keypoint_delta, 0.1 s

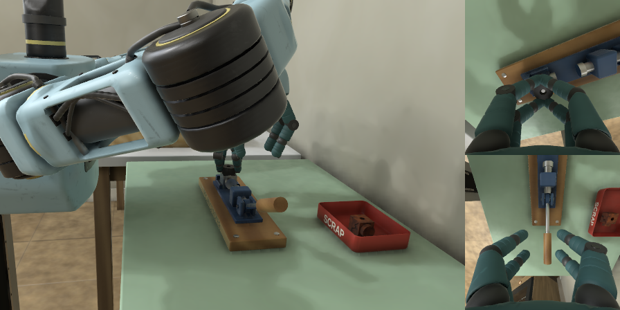R 45 150 597, 0 100 0, 97 0 25, 43, tips 19 -29 131, 19 30 131, -19 29 131, -19 -29 131. L 7 253 806, 1 100 0, -14 0 -99, 0, tips 21 1 128, 19 -7 131, -19 -1 127, -19 5 128. Base. Camera 1186, 2 27 96, 100 -6 0

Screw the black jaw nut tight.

R500500500504500501495500498t500500500i500500500m500500500r500500500 L500499500487499500513499497t497478484i500540466m500531472r500466472 B500500500
